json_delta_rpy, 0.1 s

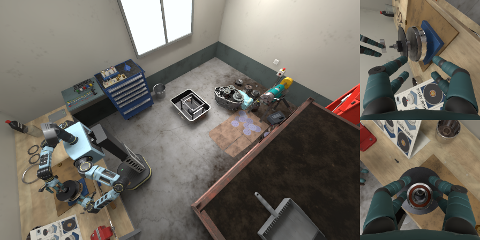R 434 99 1141, 34 36 -87, 73 -68 0, 33, tips 19 -25 131, 19 25 131, -19 33 132, -19 -33 133. L 313 272 1060, 47 -74 -48, -28 39 -88, 48, tips 19 32 131, 19 -32 131, -19 -32 131, -19 32 131. Base. Camera -369 864 2365, -30 -45 -84, -79 62 -5

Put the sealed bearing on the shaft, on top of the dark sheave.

{"right": {"position": {"x": 1.3, "y": 2.2, "z": -6.2}, "grip": 0.30}, "left": {"grip": 0.42}}
